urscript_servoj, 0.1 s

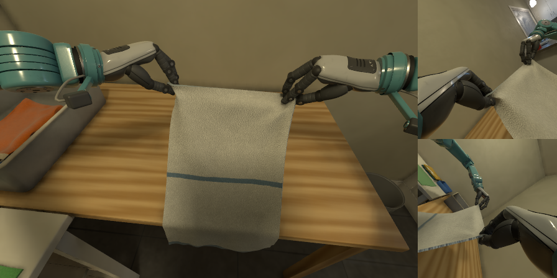R joints 57 33 -13 107 96 -74 -40, 528 -126 281, 31 54 -78, 7 81 59, 0, tips 16 39 125, 22 51 126, 5 50 125. L joints 141 61 -127 124 50 -10 69, 531 121 292, 31 -52 -79, -67 47 -57, 0, tips 14 -39 125, 22 -50 126, 5 -53 126. Torso joints 220. Base. Head 6 46. Camera 185 8 495, 69 7 -72, 10 -99 0
servoj([0.9931, 0.5825, -0.2266, 1.8686, 1.6751, -1.2925, -0.7008]) # right
rq_move(255) # right
set_thumb([0.016, 0.039, 0.125]) # right
set_index([0.022, 0.051, 0.126]) # right
set_middle([0.005, 0.050, 0.125]) # right
servoj([2.4691, 1.0660, -2.2219, 2.1656, 0.8745, -0.1720, 1.1968]) # left
rq_move(255) # left
set_thumb([0.014, -0.039, 0.125]) # left
set_index([0.022, -0.050, 0.126]) # left
set_middle([0.005, -0.053, 0.126]) # left
set_torso([0.220])
set_base([0.000, 0.000, 0.0000])
set_head([0.1010, 0.7999])

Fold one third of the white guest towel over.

set_thumb([0.019, 0.071, 0.111]) # right
set_index([0.019, 0.030, 0.116]) # right
set_middle([0.005, 0.041, 0.120]) # right
servoj([2.4706, 1.0665, -2.2237, 2.1653, 0.8755, -0.1701, 1.1958]) # left
set_thumb([0.019, -0.071, 0.110]) # left
set_index([0.018, -0.029, 0.115]) # left
set_middle([0.005, -0.041, 0.119]) # left
set_head([0.0998, 0.7995])
